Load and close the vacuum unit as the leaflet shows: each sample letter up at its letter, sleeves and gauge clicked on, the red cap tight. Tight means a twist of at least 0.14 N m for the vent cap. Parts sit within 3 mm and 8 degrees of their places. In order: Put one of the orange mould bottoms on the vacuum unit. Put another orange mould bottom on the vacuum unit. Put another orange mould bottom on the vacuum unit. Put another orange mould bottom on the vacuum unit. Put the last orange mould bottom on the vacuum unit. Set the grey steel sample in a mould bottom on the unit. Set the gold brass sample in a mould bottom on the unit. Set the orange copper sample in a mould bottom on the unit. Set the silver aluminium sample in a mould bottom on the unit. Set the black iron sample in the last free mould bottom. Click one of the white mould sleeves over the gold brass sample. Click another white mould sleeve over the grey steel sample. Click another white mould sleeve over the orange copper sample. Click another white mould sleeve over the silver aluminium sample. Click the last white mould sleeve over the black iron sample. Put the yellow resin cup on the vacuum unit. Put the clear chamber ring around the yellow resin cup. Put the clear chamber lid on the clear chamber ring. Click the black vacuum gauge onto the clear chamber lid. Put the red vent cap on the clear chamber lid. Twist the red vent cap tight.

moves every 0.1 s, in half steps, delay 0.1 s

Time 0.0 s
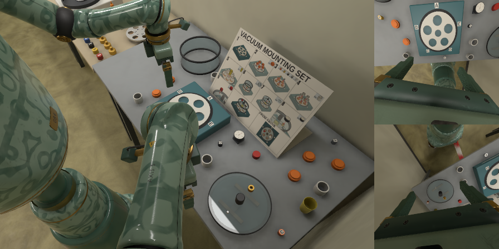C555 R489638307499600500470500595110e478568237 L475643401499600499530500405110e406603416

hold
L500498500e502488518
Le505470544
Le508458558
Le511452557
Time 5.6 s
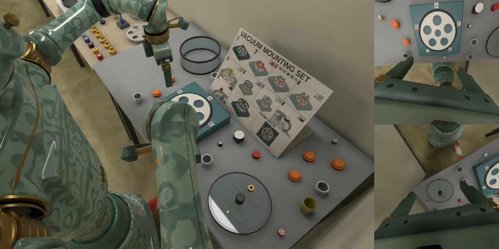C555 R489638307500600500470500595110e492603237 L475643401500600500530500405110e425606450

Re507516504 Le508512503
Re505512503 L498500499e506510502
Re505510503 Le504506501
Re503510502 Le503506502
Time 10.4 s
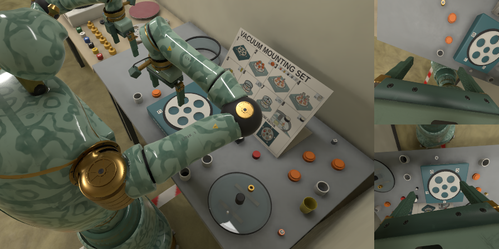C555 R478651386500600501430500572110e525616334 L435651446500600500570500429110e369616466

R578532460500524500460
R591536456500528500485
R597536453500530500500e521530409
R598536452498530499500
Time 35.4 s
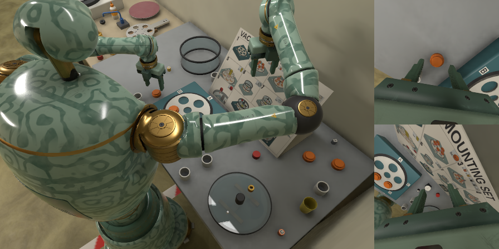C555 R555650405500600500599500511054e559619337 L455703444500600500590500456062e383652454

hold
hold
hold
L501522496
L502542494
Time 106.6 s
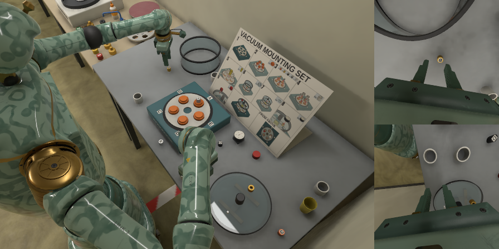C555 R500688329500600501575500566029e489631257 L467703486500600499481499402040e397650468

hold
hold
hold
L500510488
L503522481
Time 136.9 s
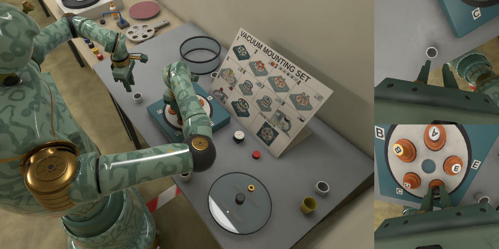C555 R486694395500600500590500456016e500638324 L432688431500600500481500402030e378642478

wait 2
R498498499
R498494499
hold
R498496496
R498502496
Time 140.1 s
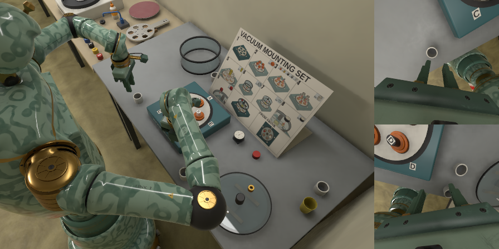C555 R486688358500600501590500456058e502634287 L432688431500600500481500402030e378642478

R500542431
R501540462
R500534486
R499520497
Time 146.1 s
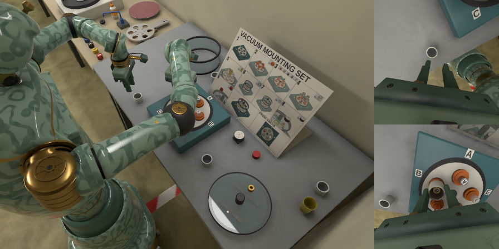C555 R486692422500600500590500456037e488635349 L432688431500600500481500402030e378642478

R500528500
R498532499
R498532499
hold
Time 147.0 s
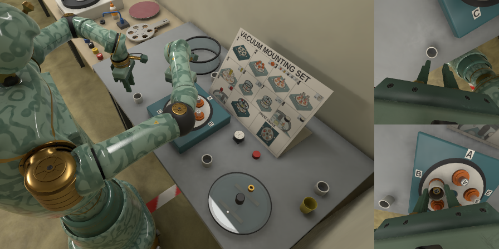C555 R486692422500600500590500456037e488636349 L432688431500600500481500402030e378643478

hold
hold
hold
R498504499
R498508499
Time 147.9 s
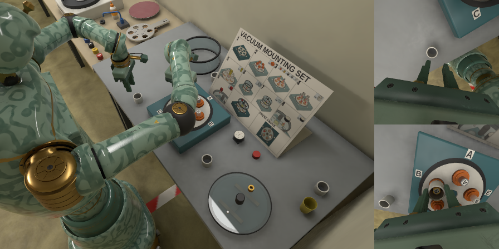C555 R486692422500600500590500456042e488635349 L432688431500600500481500402030e378642478

hold
hold
hold
R500470500
R501442496
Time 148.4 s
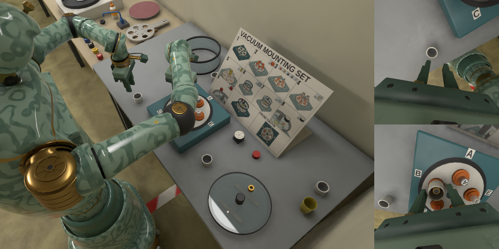C555 R486692421499600499590500456050e488635349 L432688431500600500481500402030e378642478

R511430472
R524434444
R539448418500500500500
R544462402
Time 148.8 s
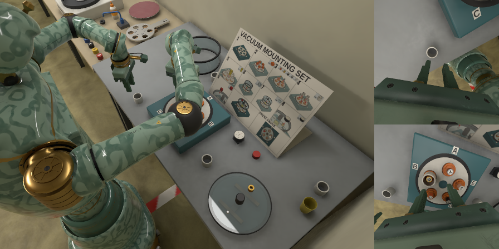C555 R489678414500600500590500456050e492628344 L432688431500600500481500402030e378642478

R547472395e542490399
R547476395e533494398
R548480393
R548482393
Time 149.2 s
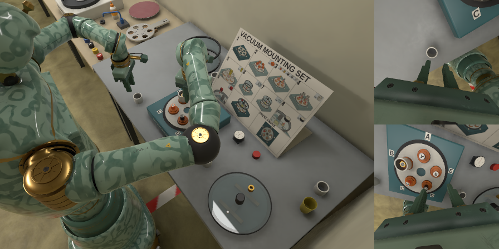C555 R499673392500600501590500456050e501625323 L432688431500600500481500402030e378642478

R548484393
R547486392
R548486390
R549484391
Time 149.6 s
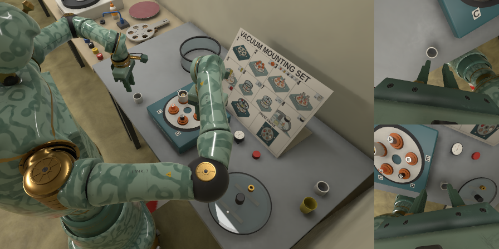C555 R510669370500600501590500456050e504622301 L432688431500600500481500402030e378642478

R549484391
R548484393
R547484395
R544484400
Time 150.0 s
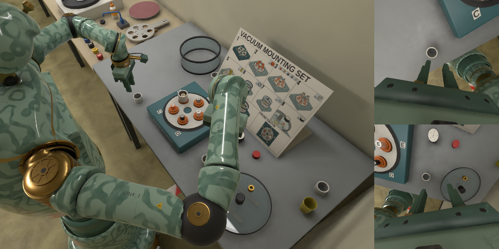C555 R520666348500600501590500456050e500620281 L432688431500600500481500402030e378642478

R536484419
R528486439
R515492467
hold
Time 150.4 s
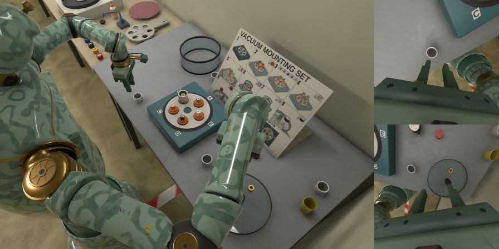C555 R527663332500600501590500456050e495618268 L432688431500600500481500402030e378642478

hold
hold
B501500502
B504498507
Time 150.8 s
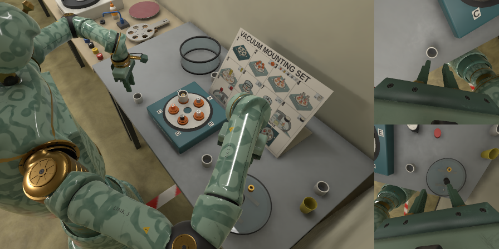C555 R527663332500600500590500456050e495618267 L432688431500600500481500402030e378642478

B508495515
B513493524
B517491531
B520489537
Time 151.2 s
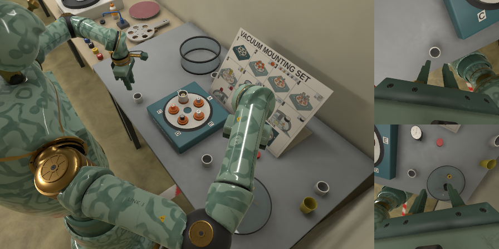C555 R532663340500600500592500461050e502618273 L432688434500600500487500401030e376642478

R500498500 B523488541
B525487545
B526487547
B526487547
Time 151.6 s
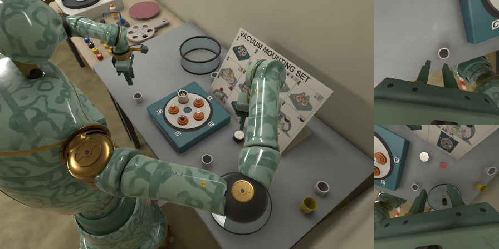C555 R543663361500600500596500473050e520618289 L432688442500600500499500400030e371642478

B525487545
B524488543
B522489539
B518490533
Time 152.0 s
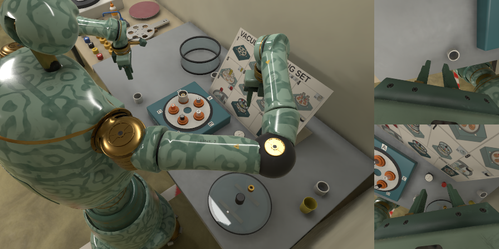C555 R550663384500600500599500485050e537618311 L430688450500600500512500401030e364642478

B514493525
B510495517
B505497509
hold
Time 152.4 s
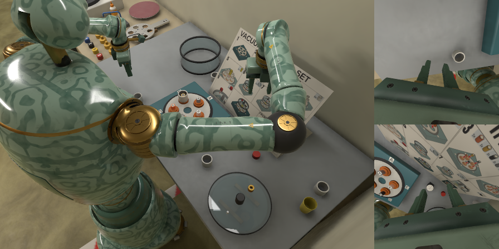C555 R553663397500600500600500492050e546618324 L429688454500600500519500402030e361642477

hold
hold
hold
L502502497500500500528
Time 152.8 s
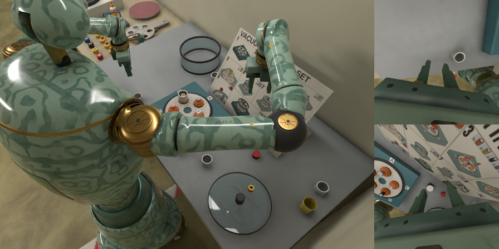C555 R553663397500600500600500492050e547618325 L428688454500600500519500402030e361642477

L507508478
L515518459
L524526441
L530532431
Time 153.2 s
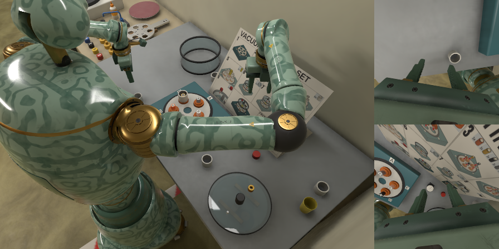C555 R553663397500600500600500492050e547618325 L431691448500600500519500402058e364644477

L527534436
L520534451
L511528472
L504518491e503524492
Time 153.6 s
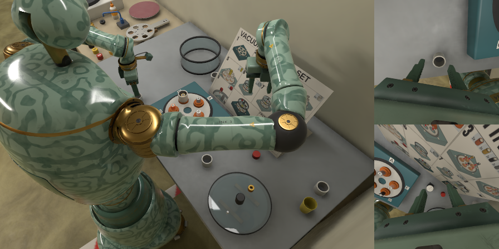C555 R553663397500600500600500492050e547618325 L436698437500600500519500402058e375649476

hold
hold
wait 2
L498500499
hold
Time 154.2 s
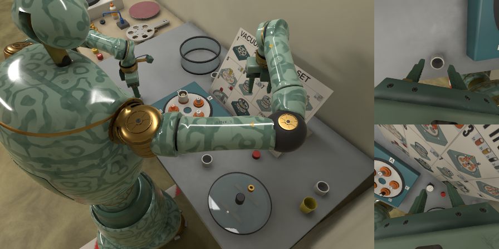C555 R553663397500600500600500492050e547618325 L436700436500600500519500402058e375652475

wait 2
L496510495
L492524490
L493538493
L497546498
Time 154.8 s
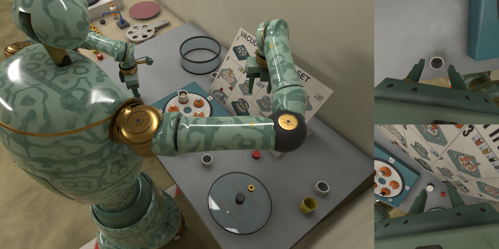C555 R553663397500600500600500492050e547618325 L435702435500600500519500402058e375654474

L498538499
L500524500
L500512500
hold
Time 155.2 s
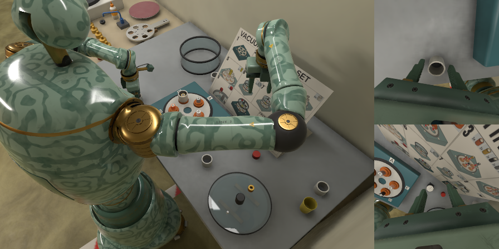C555 R553663397500600500600500492050e547618325 L435710435500600500519500402058e373659472

hold
L498498499500500500469
hold
hold
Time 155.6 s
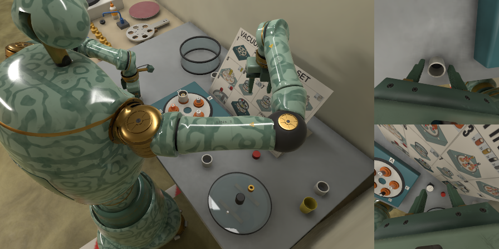C555 R553663397500600500600500492050e547618325 L435710435500600500519500402044e373660472

hold
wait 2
L500476500
L504452498
L525436490e542458516
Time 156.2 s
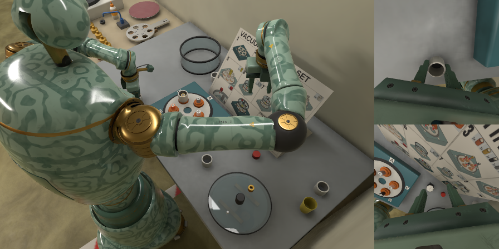C555 R553663397500600500600500492050e547618325 L435709435500600500519500402038e373658472

L551430483e572454511
L575434477
L590442472
L596450470
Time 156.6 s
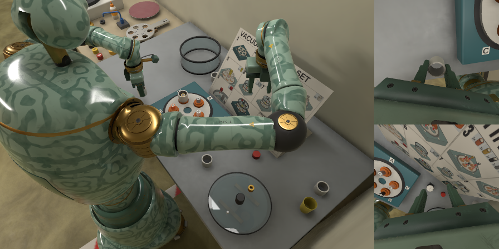C555 R553663397500600500600500492050e547618325 L445695432500600500519500402038e387648474

L596454470e595468471
L598458471499500497500e589476462
L599462469e586476456
L602466468e586476449
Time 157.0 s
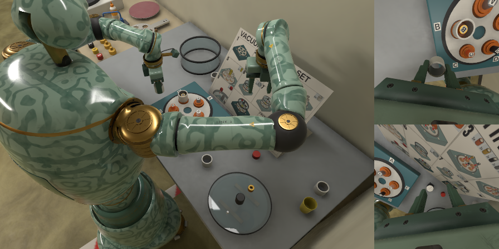C555 R553663397500600500600500492050e547618325 L465685426499600500519500402038e408640469

L605470468e581480441
L605474468e580484433
L601482470e572490425
L588500474
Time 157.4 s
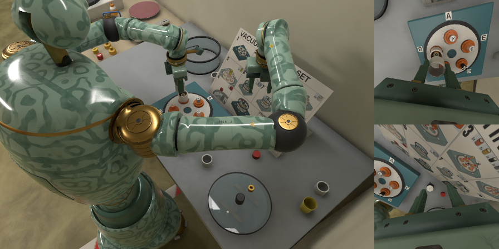C555 R553663397500600500600500492050e547618325 L487679419499600499519500402038e426635456

L568518480
L538528489
L514528497
L502522501
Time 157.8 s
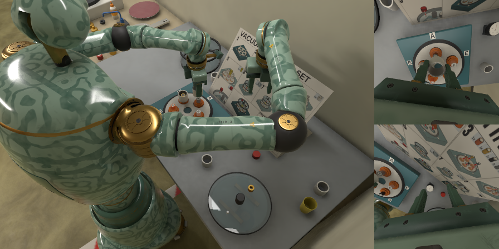C555 R553663397500600500600500492050e547618325 L502681414499600500519500402038e436636443

L499512502
hold
hold
hold
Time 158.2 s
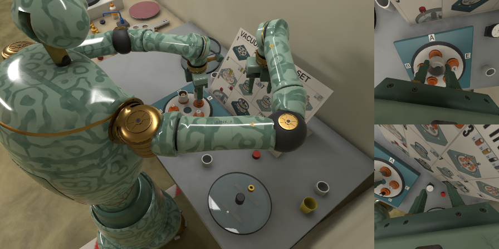C555 R553663397500600500600500492050e547618325 L502684414500600500519500402038e436638443

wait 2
L498526503
L498550506
L498544506
L499524502
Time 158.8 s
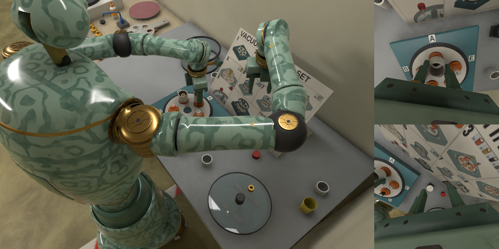C555 R553663397500600500600500492050e547618325 L502691415500600499519499402038e435641442

L498514499
L498514499
L500516500
L498518499
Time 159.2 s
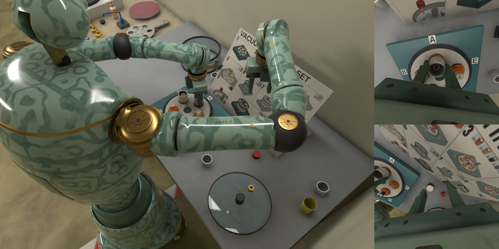C555 R553663397500600500600500492050e547618325 L502694415500600500519500402038e434644442

L498520499
L498526499
hold
hold
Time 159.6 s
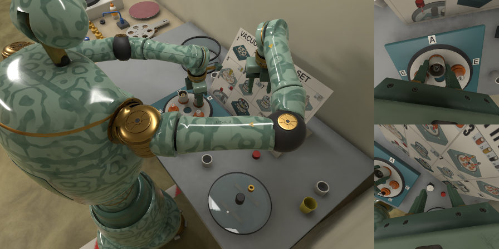C555 R553663397500600500600500492050e547618325 L502695415501600500519500402039e434645442

hold
L498522499
L498524499
L498524499
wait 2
L497512501
L498500499
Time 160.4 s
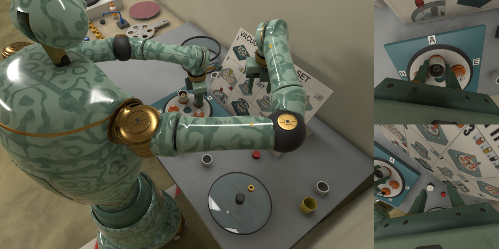C555 R553663396500600500600500492050e547618325 L502695415501600500519500402038e434645442

L498494499
L498490499
hold
hold
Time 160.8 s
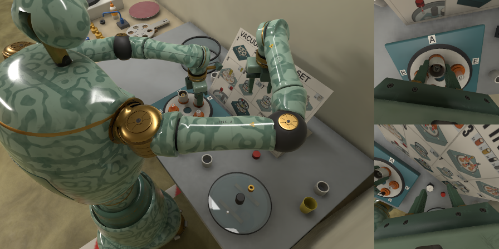C555 R553663397500600500600500492050e547618325 L502694415500600500519500402038e434644442

hold
L500504500
L498510499
hold
L500502500500500500512
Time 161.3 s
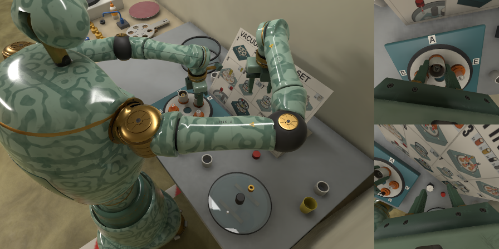C555 R553663397500600500600500492050e547618325 L502695415500600500519500402038e434645442

hold
hold
hold
hold
